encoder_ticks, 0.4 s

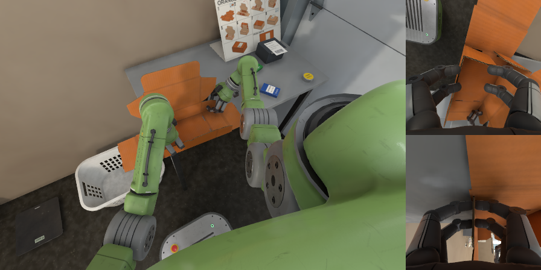R joints 31 29 25 34 84 -128 -155, 570 -318 818, 10 63 -77, -99 12 -4, 0, tips 18 -6 129, 18 9 129, -18 8 128, -18 -7 126. L joints -39 -2 46 77 52 -145 -73, 451 -75 890, 19 -4 -98, 96 23 18, 42, tips 19 30 131, 18 -28 129, -18 -29 130, -18 28 130. Torso joints 684. Base. Camera 88 -31 1515, 45 -24 -86, -47 -88 0
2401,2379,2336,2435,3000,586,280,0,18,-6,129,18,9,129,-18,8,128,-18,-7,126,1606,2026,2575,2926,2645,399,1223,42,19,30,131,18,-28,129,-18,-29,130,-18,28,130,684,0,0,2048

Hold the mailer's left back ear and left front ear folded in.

2399,2384,2314,2432,2981,604,263,0,18,7,120,18,-10,114,-18,-15,114,-18,11,114,1656,2061,2675,2739,2672,381,1710,46,19,31,131,18,-31,130,-18,-31,130,-18,31,131,684,0,0,2048
